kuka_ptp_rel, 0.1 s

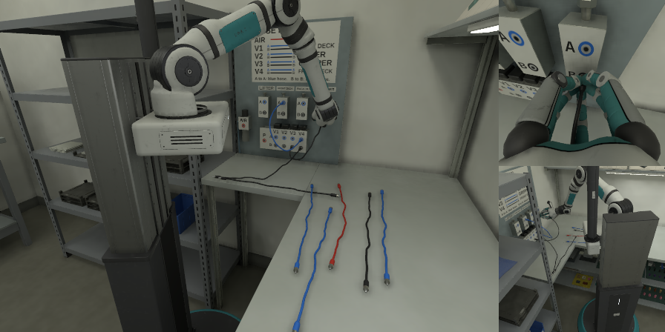R joints -34 57 91 124 52 -11, 583 552 263, 22 93 -29, 55 -36 -75, 6, tips 0 -10 145, 11 -4 145, 6 10 146, -7 9 146, -10 -2 145. Torso joints 895. Base. Camera 224 -713 530, 1 93 -37, 100 -2 -2

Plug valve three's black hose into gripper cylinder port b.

PTP_REL {A1 0.11, A2 -0.20, A3 0.40, A4 0.04, A5 0.18, A6 -0.19}
GRIP(47.2)
